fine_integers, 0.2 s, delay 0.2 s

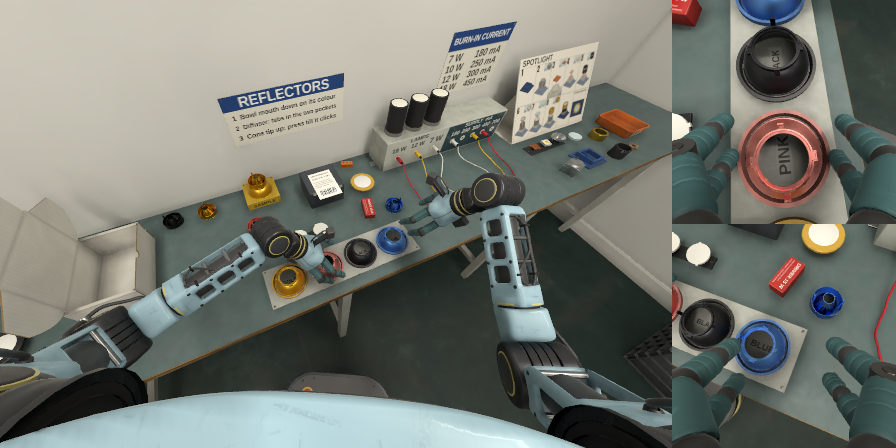R 541 -188 921, 34 40 -85, 76 -65 0, 74, tips 19 -45 131, 19 45 131, -19 45 131, -19 -45 131. L 437 42 839, 21 -51 -83, -93 -37 0, 88, tips 19 52 131, 19 -52 132, -19 -51 131, -19 51 131. Base. Camera 126 5 1456, 58 4 -82, 7 -100 0
54098,-18830,92096,-25575,-11752,-7282,7364,1857,-4517,13119,1857,4467,13134,-1857,4470,13114,-1857,-4497,13113,43718,4205,83888,22658,-15314,6887,8750,1858,5207,13099,1857,-5163,13152,-1857,-5122,13094,-1857,5102,13093,0,0,0

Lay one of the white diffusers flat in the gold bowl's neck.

54097,-18828,92095,-25581,-11756,-7280,7400,1857,-4451,13116,1857,4464,13131,-1857,4509,13111,-1857,-4536,13110,44011,5964,87324,23501,-14405,6958,8077,1858,4608,13099,1857,-4663,13052,-1857,-4456,13085,-1857,4495,13096,-5,-4,0
